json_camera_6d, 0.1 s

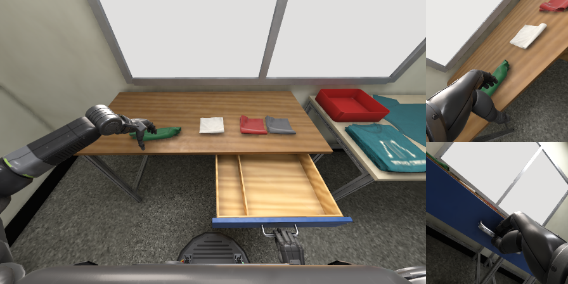R 259 381 580, 1 -12 99, -2 -99 -12, 1, tips 15 42 123, 20 57 126, 4 58 125, -13 60 122, -28 56 109. L -290 -13 640, 0 65 76, -21 74 -64, 83, tips 15 2 125, 21 -96 126, 4 -95 125, -12 -96 122, -28 -97 106. Base. Head 0 49. Camera 1446, 0 -66 -75
{"right": {"position": [0.259, 0.381, 0.580], "rotation": [-1.000, 0.022, 0.014, -0.023, -0.992, -0.121], "gripper": 0.001, "thumb": [0.015, 0.042, 0.123], "index": [0.020, 0.057, 0.126], "middle": [0.004, 0.058, 0.125], "ring": [-0.013, 0.060, 0.122], "little": [-0.028, 0.056, 0.109]}, "left": {"position": [-0.290, -0.013, 0.640], "rotation": [0.977, 0.160, -0.139, -0.212, 0.739, -0.640], "gripper": 0.083, "thumb": [0.015, 0.002, 0.125], "index": [0.021, -0.096, 0.126], "middle": [0.004, -0.095, 0.125], "ring": [-0.012, -0.096, 0.122], "little": [-0.028, -0.097, 0.106]}, "base": [0.000, 0.000, 0.000], "head": [-0.001, 0.849]}

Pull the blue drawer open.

{"right": {"position": [0.257, 0.385, 0.574], "rotation": [-1.000, 0.014, 0.007, -0.015, -0.992, -0.122], "gripper": 0.000, "thumb": [0.019, 0.072, 0.107], "index": [0.020, 0.038, 0.117], "middle": [0.005, 0.050, 0.121], "ring": [-0.012, 0.055, 0.120], "little": [-0.027, 0.053, 0.109]}, "left": {"position": [-0.290, -0.013, 0.640], "rotation": [0.977, 0.160, -0.139, -0.212, 0.738, -0.641], "gripper": 0.083, "thumb": [0.015, 0.002, 0.125], "index": [0.021, -0.096, 0.126], "middle": [0.004, -0.096, 0.125], "ring": [-0.012, -0.097, 0.122], "little": [-0.028, -0.097, 0.106]}, "base": [0.000, 0.000, 0.000], "head": [-0.001, 0.848]}
